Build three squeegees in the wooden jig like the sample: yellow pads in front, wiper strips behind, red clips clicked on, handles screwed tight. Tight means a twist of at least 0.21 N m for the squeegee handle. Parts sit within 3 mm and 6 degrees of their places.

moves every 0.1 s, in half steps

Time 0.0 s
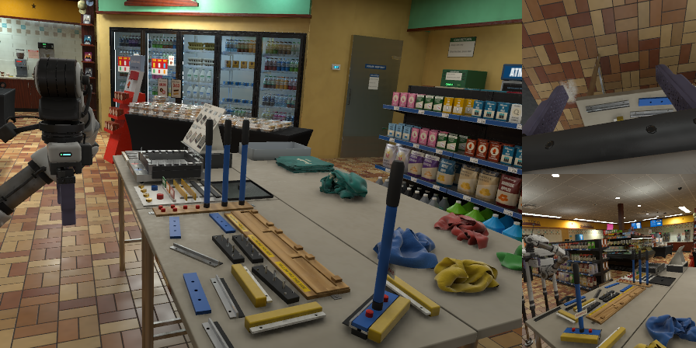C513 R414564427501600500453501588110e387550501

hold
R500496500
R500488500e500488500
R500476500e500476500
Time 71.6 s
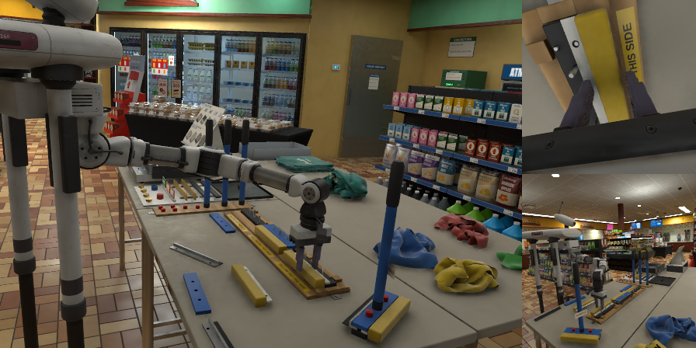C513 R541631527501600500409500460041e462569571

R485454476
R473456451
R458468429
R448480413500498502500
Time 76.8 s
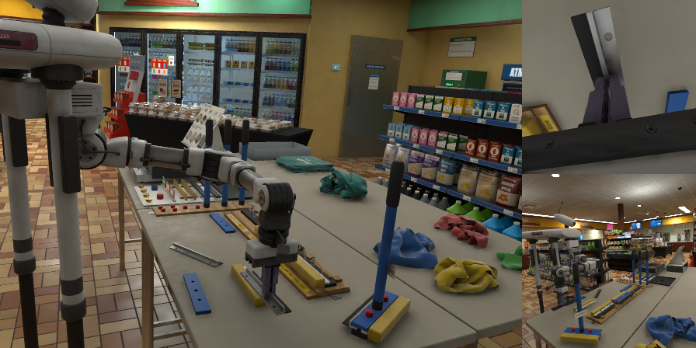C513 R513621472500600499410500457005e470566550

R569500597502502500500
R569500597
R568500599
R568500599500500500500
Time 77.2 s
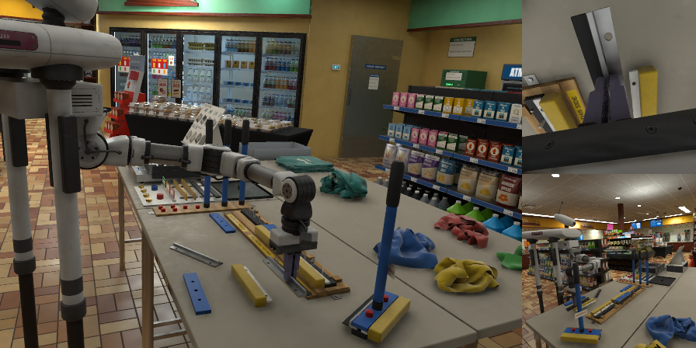C513 R527621492500600500410500457005e468564559

R566500599500502500500
R567500597
R568500599
R569502597
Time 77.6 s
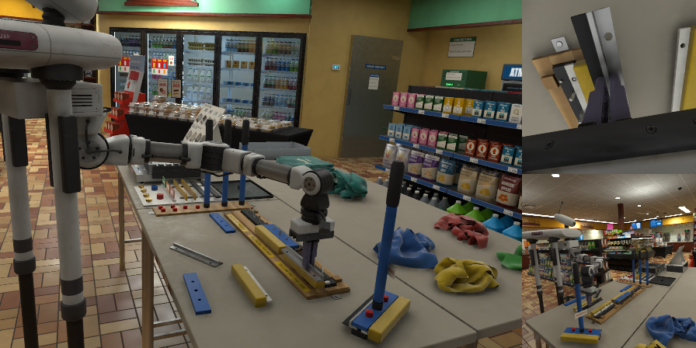C513 R541621512500600500409500458005e467563563

R569502597500502500500
R563504590
R557508581
R543514563
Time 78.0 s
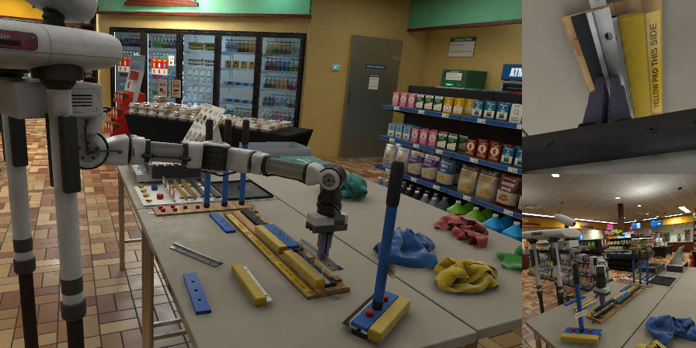C513 R553622530500600499409499459005e468562560

R530518543
R515514520
hold
hold
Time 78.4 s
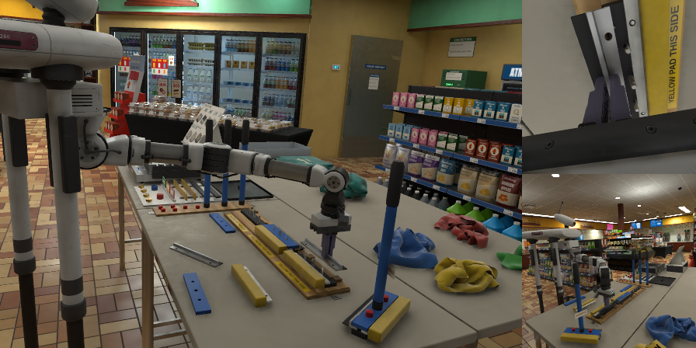C513 R556625534500600500409500459005e469563558

hold
R495516495500502498500
R489534490
R491540493
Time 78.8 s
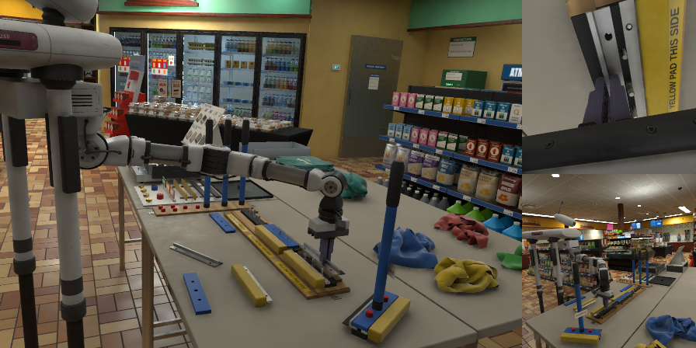C513 R554629533501600500408501460005e468565559

R498534498
R500526500
R500520500
R500510500
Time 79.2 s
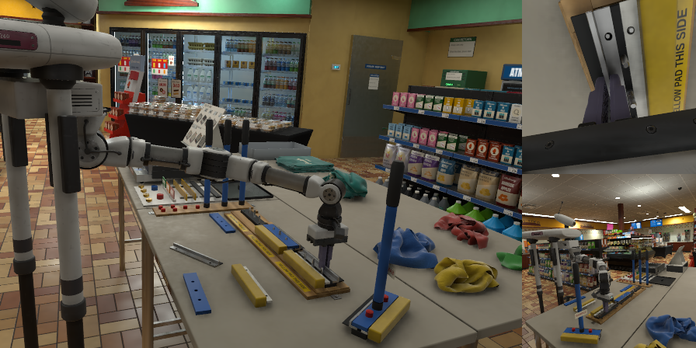C513 R554633533501600500408501460005e468567558

hold
hold
R500504500500500500510
R500500500500500500511
hold
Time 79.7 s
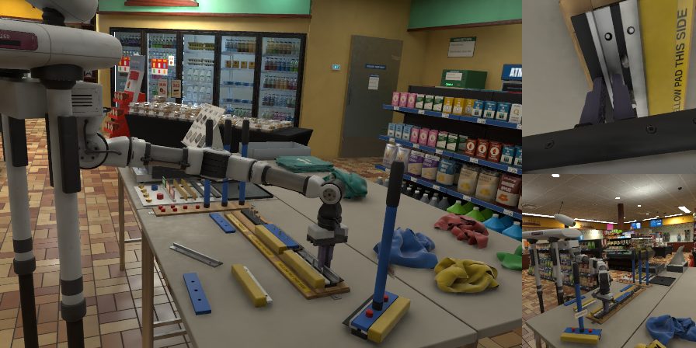C513 R554633533501600500408501460016e468567559

hold
R500498500
R500496500
R498480500
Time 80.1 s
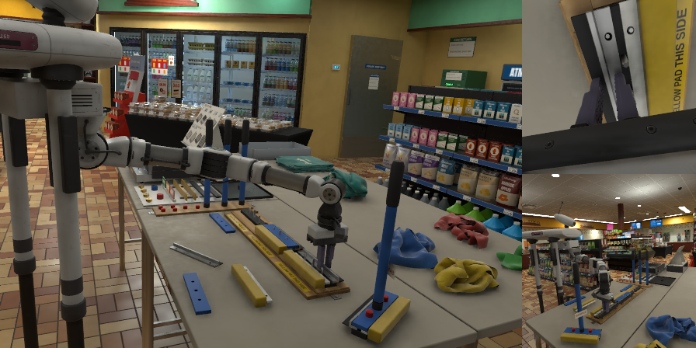C513 R554633533501600500408501460016e468567559

R492462497500500500531e496490516
R469452489
R439456477500502500500
R413468471
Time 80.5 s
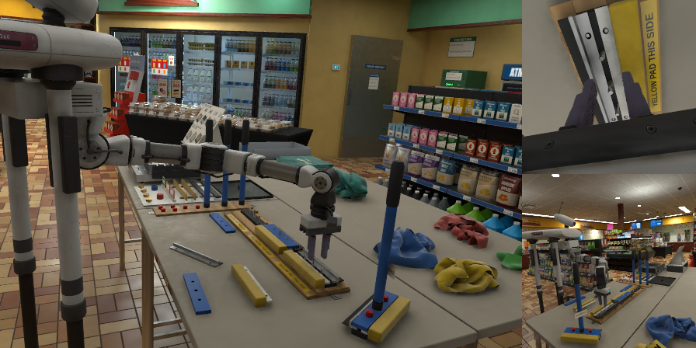C513 R546624530502600500408502460040e465565567

R396482464500504500500
R388494461
R386498461500504502500
R386500461
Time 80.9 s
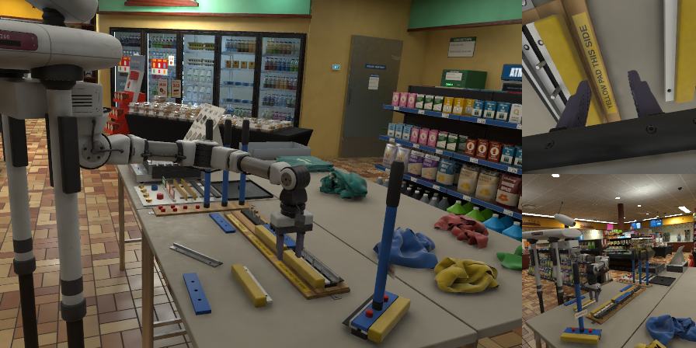C513 R524622522502600501407502463047e457565581

R387500459e468516540
R387500459499502504500
R387500459499504504500
R386500461
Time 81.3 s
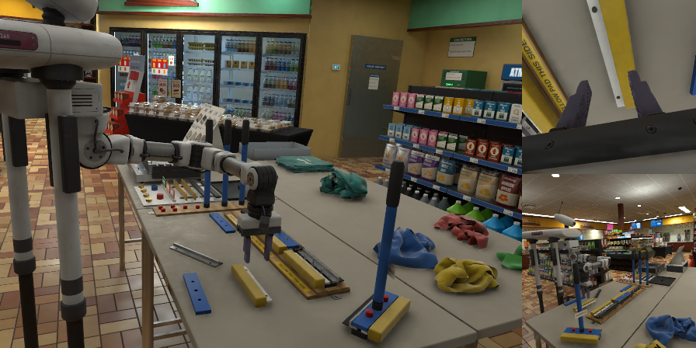C513 R501622514501600501407501464047e451567588

R386500461498502502500
R386500461498502502500
R388502461500504502500e493514503
R394506462e498516500
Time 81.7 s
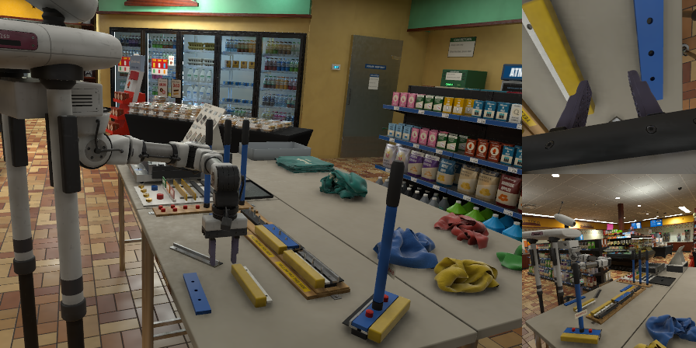C513 R479623506501600500406501466047e448569591

R406510466e501520496
R427516473500502502500e503516492
R450520482
R475514490
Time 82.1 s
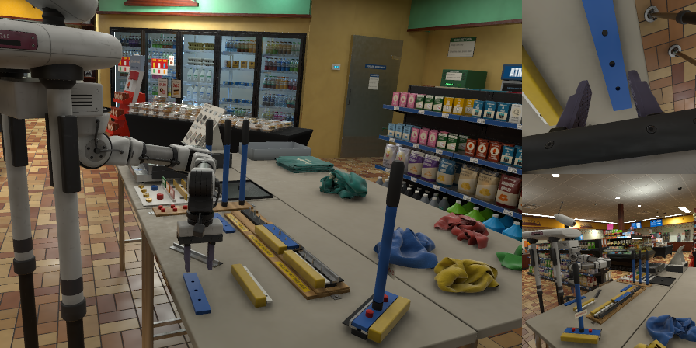C513 R465626502501600500406501467047e449572589

R490506497
hold
hold
R500518500
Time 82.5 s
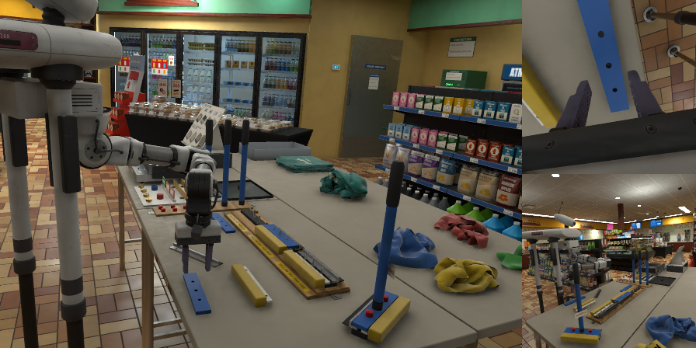C513 R465626501500600500406500467047e449573589

R500538500
R500556500
R500560500
R500552500
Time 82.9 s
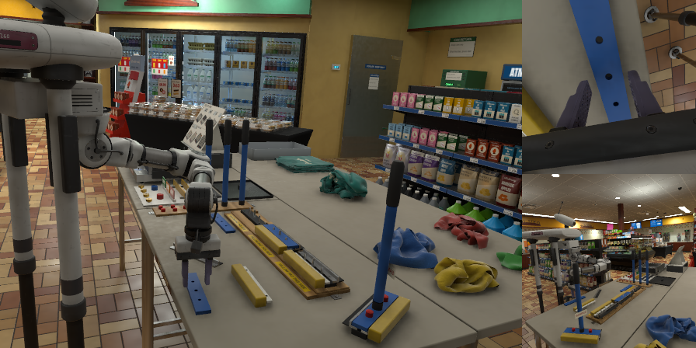C513 R465638501500600500406500467047e448577589

R500538500498500500500
R500520500
hold
hold
R500500498500500500460
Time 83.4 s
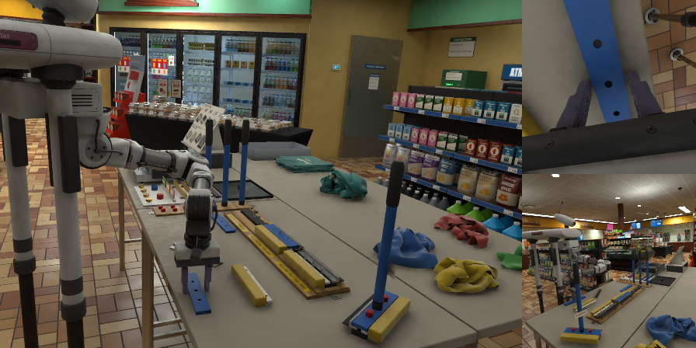C513 R465641501500600500406500467047e447579589

R500500500500500500460
R500500500500500500460
R500500500500500500460
R500500500500500500490
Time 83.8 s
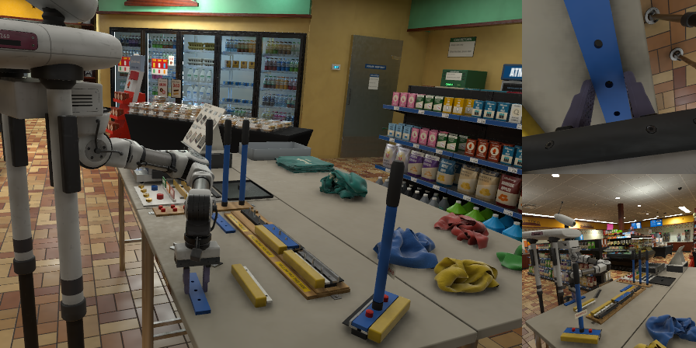C513 R465641501500600500406500467037e447579589

R500500500500500500490
R500500500500500500490
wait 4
R500480500
R502458500e504486501
R511436506e506474501
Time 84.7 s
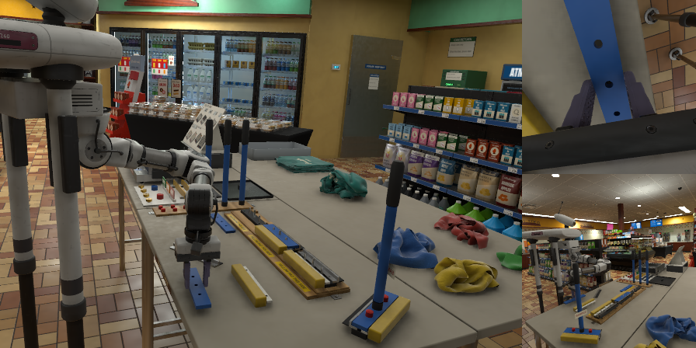C513 R465636501500600499406500467037e447578589

R525426512e505466505
R553430522500498500500e503462508
R580444534e501464506
R599466543502496500500e501474504
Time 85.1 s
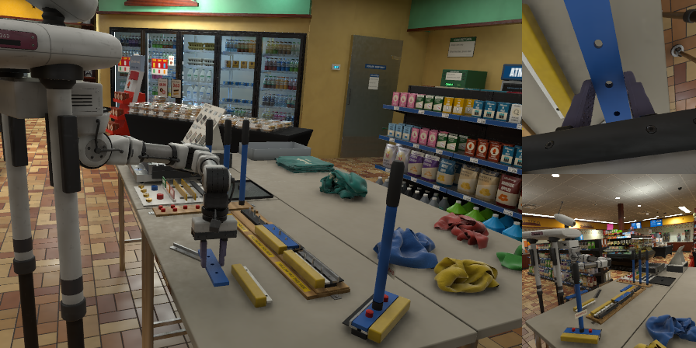C513 R477623507500600500406500466037e447571591

R606484546500496500500
R608496546500496500500
R610500547
R610502547500498498500
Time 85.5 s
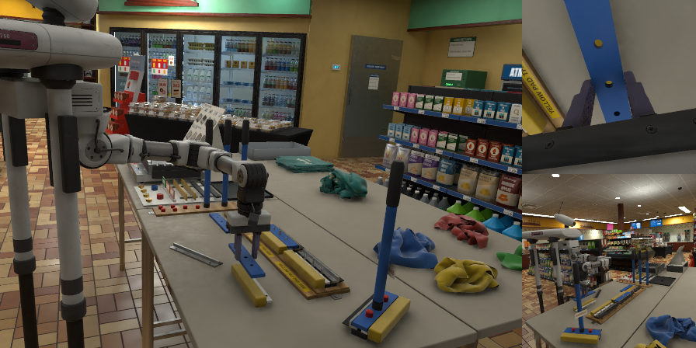C513 R499621516499600499407499464037e449567591

R610502547500496498500
R610502547
R611502545502496498500
R610502547e532494460
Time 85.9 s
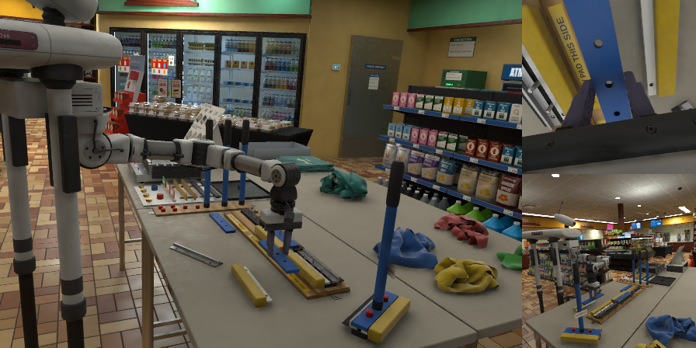C513 R521621526499600500408499461037e453565586

R608502546e533500454
R601504543500498500500e534496450
R591506538500496498500
R574508531
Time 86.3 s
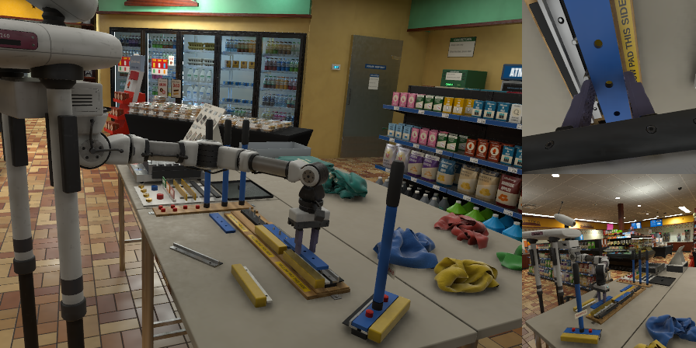C513 R541622534499600499409499460037e460564576

R553510524502498498500
R529508512
hold
hold
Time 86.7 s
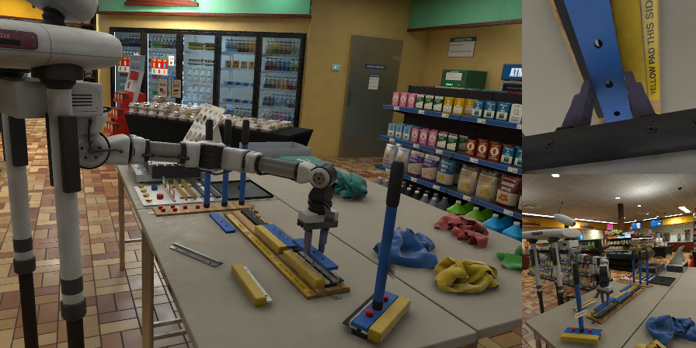C513 R546623537500600500409500459037e463564570

hold
R502514498
R502528498500502500500
R500534498
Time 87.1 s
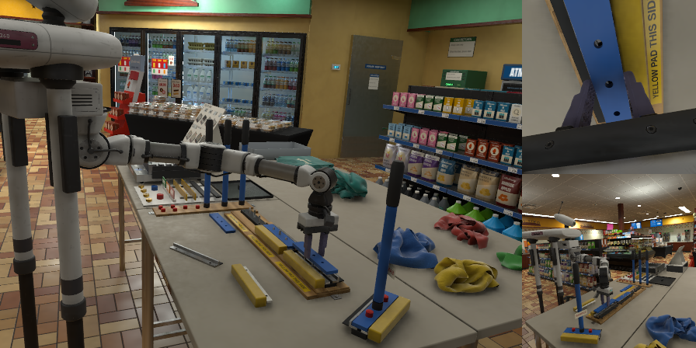C513 R547627536500600500408500460037e463565570

R500526500
R500522500
R500516500
R500510500
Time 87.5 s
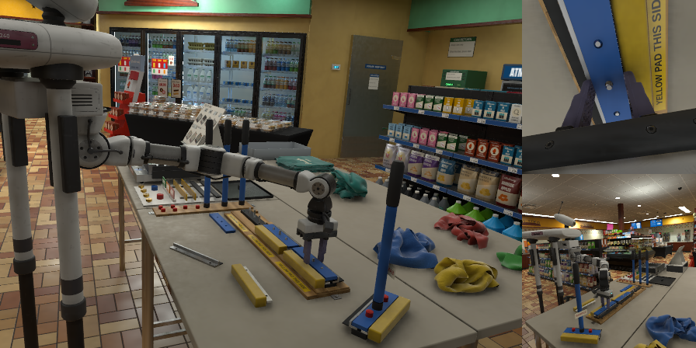C513 R547630536500600500408500460037e463567569

hold
hold
R500502500500500500510
R500500500
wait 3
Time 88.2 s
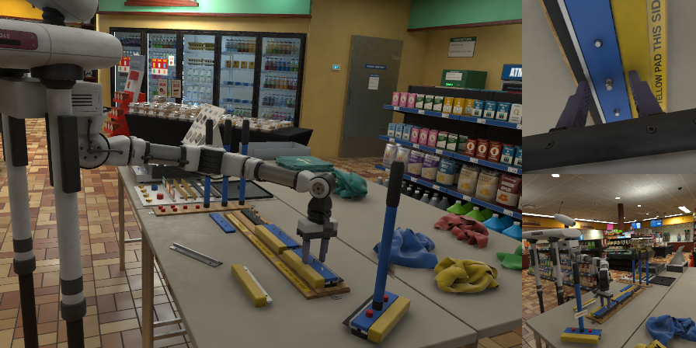C513 R547630536500600500408500460047e463567569

R500496500
R498482500
R493468495500500500493
R470464481
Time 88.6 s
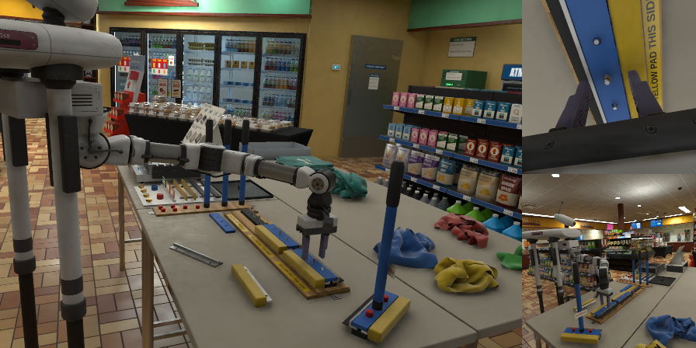C513 R545626536500600500408500460047e463566570

R447470464
R426480451
R413488445500502500500
R408496442e477512535
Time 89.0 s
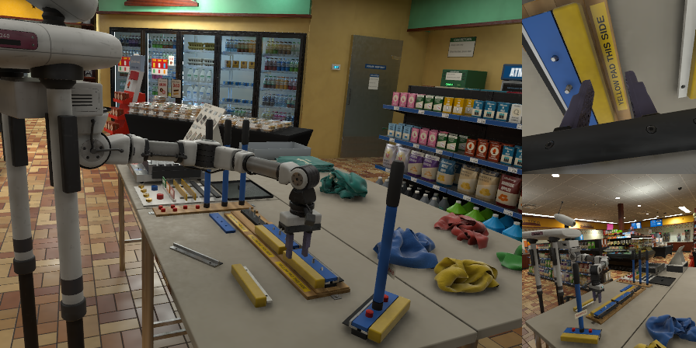C513 R530622526501600500408501461040e459564578

R408498440e478516529
R408500438
R408502440
R415506445500502500500
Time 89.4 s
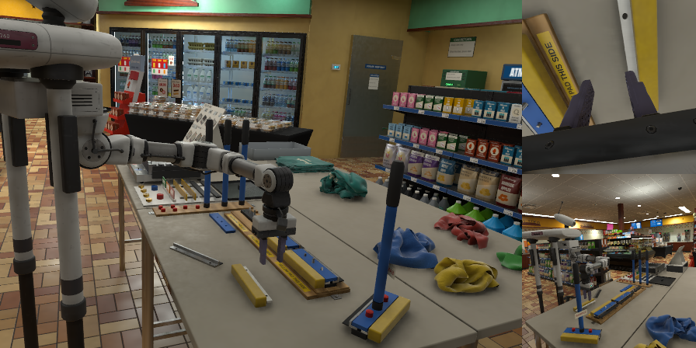C513 R512623513500600500408501461040e455567583

R426510453
R445516464
R461520474
R480514487
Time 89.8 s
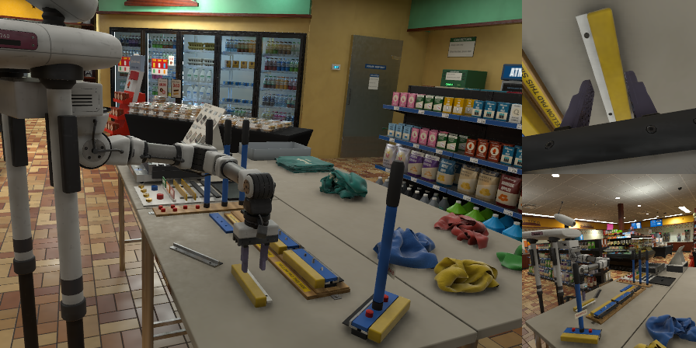C513 R501626507501600500408501461040e455569583

hold
hold
hold
R500514500498500502500
R502530500
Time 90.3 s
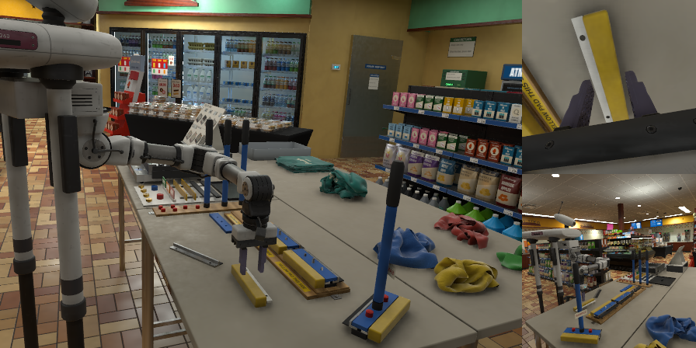C513 R501628506500600499408500461040e454570583

R502546502
R500550500500502500500
R498542500
R498530500
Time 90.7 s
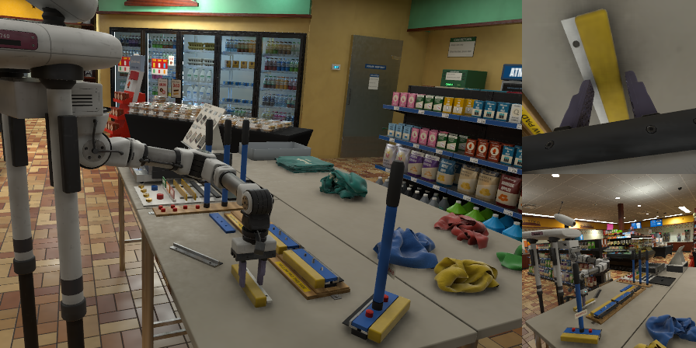C513 R501637506500600499407499462040e454574583

R500516500
hold
hold
R500500500500500500460
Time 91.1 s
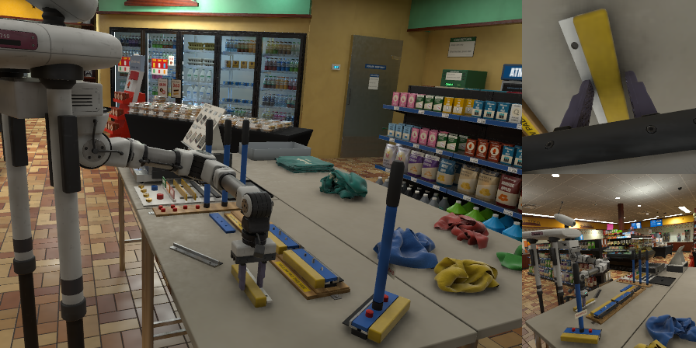C513 R501638507500600499407500462040e454575582

hold
hold
hold
hold
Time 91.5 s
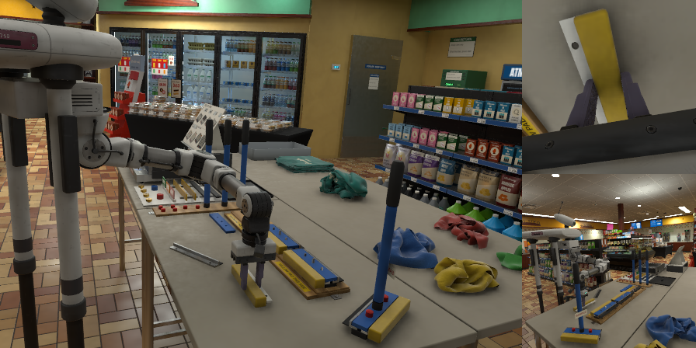C513 R501638507500600499407500462030e454575582

hold
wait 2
R500480500e500500500
R502458502e502488502
R500436512
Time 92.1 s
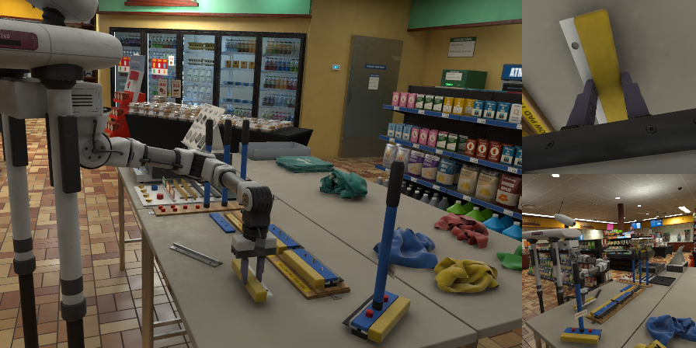C513 R501633507500600499407500462030e453574583

R500426526
R498428556
R497442587
R494466606500498502500
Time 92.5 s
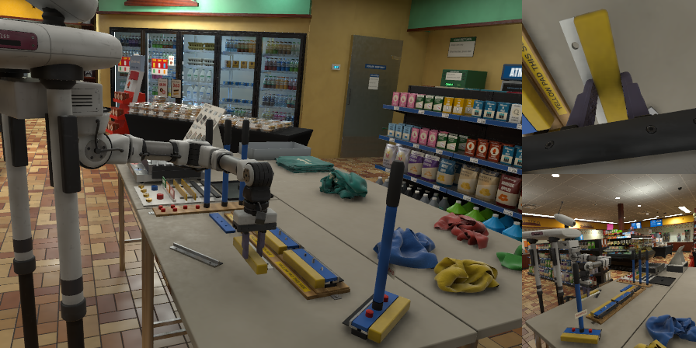C513 R501620520500600499407500462030e449567591

R495484615
R493496616
R495498618e429502554
R493500618
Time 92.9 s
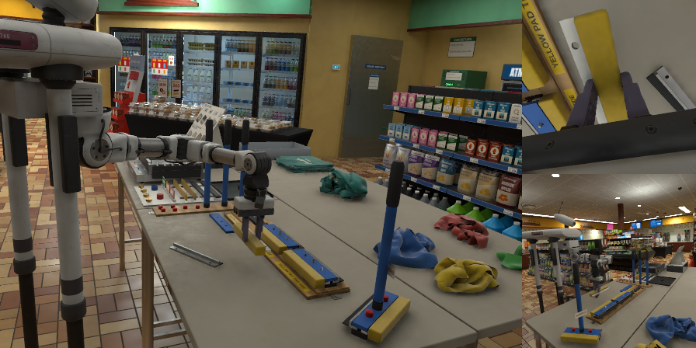C513 R499619544500600499408499461030e435565603

R495502618500498500500
R495502618
R495500618
R493500618
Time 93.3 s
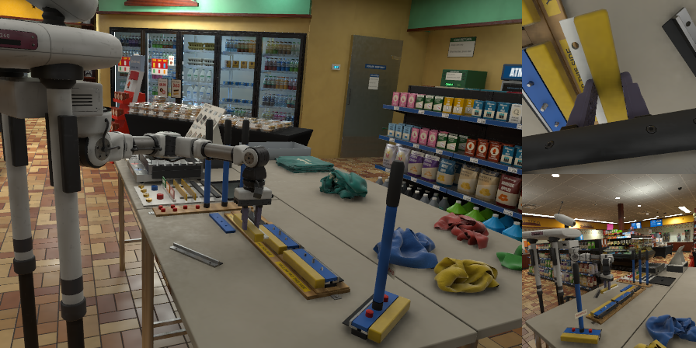C513 R498619568500600499408499461030e421565611

R493500618
R495502617
R495502617500498500500e459502514
R495502617
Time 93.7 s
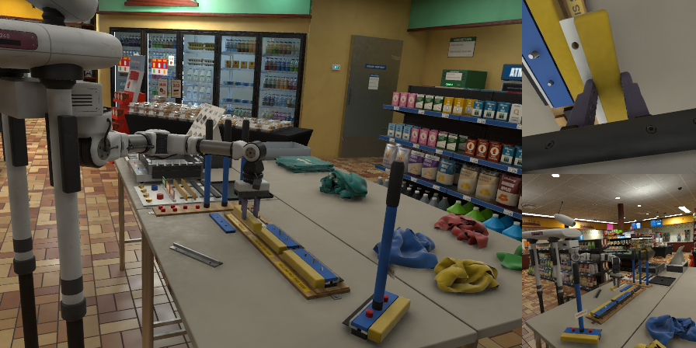C513 R496619592500600499408499460030e411564615

R493500618
R495500618
R495504617
R494512608502498500500
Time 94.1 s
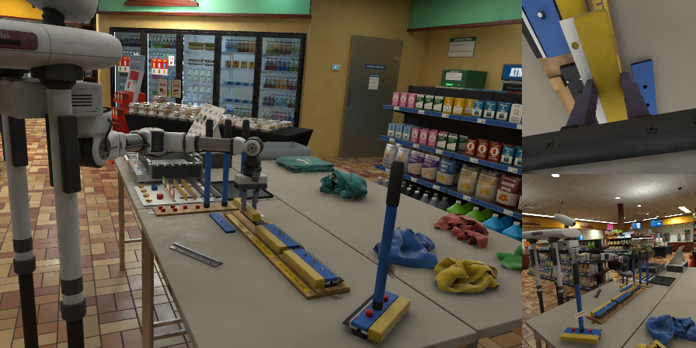C513 R495620616500600499408499460030e406563617

R494518596
R496526570
R498530544
R499522520
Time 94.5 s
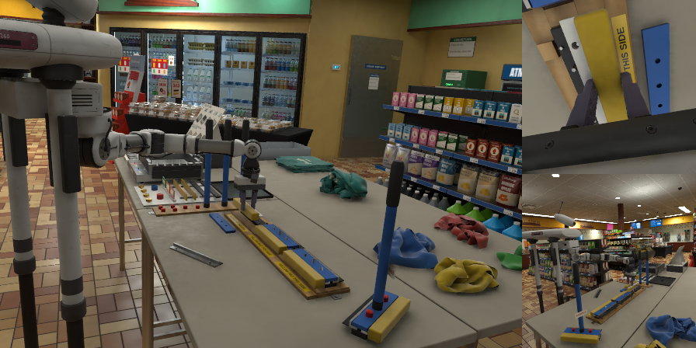C513 R494625629500600499409499459030e405565617

hold
hold
hold
R504516503
R507530505
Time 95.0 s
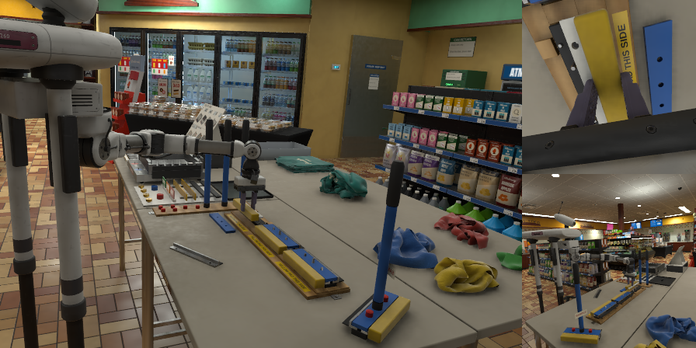C513 R494626630500600500409500459030e405565617

R508536503
R504530501
R500524500
R498518500
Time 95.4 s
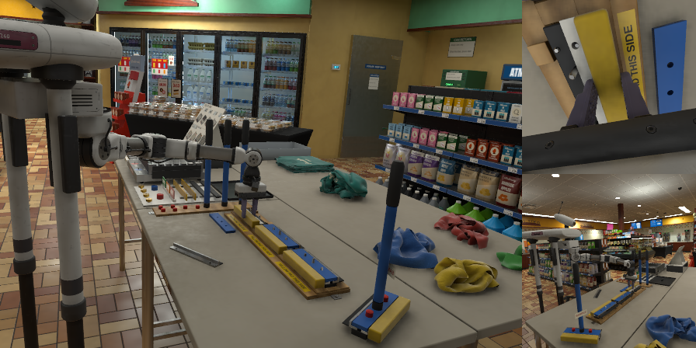C513 R495632630500600500409499459030e407568616

R500512500
R500504500
hold
hold
R500502500500500502510
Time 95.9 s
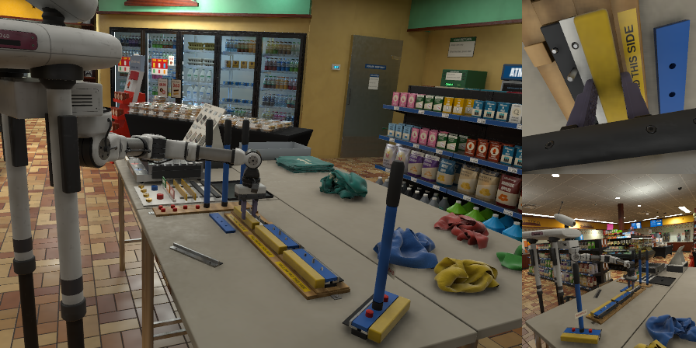C513 R495633630500600500409500459030e407569616

R500500500
hold
hold
hold
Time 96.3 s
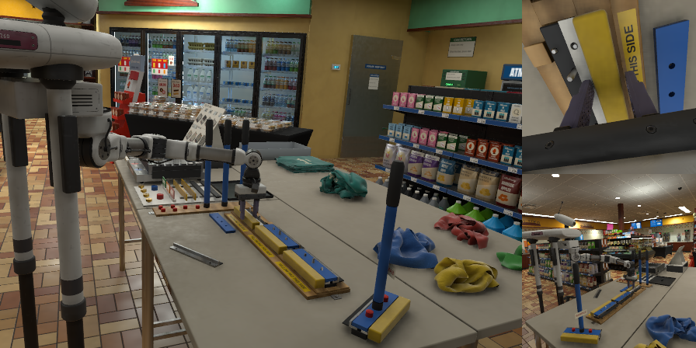C513 R495633630499600500409499459040e407569616

R500496500
R500480500
R497460493500498500474
R486450472500494500500e479486507
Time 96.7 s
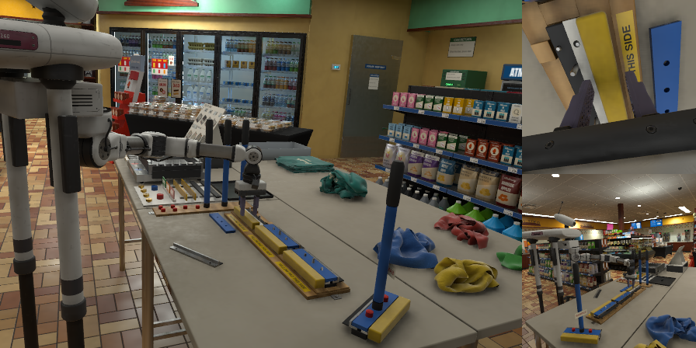C513 R494628629499600500409499458040e407567616

R472454443500488500500
R462470416500484500500
R456482401500480500500
R451492392500478500500
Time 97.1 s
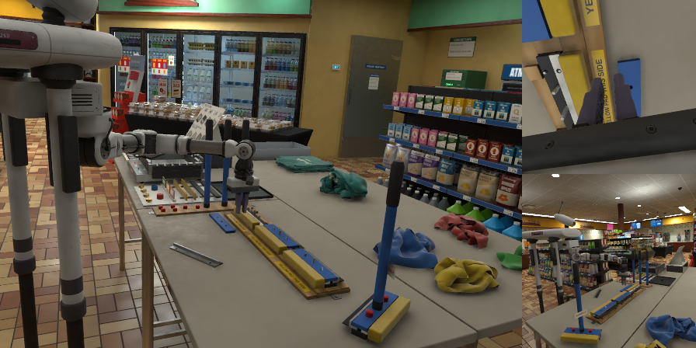C513 R487622612500600500415500448014e399566618

R449496391498478500500
R449498391498478500500
R449500391498478500500e480520499
R450500389500478500500
